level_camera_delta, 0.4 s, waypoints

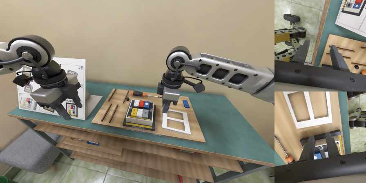R 120 297 272, 0 100 1, -22 1 -97, 26. L -238 264 226, 0 100 0, 18 0 98, 49. Base. Camera 1207, 0 61 79, 100 0 0

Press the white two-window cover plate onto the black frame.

R566531501499504500500 L500500500 B500500500
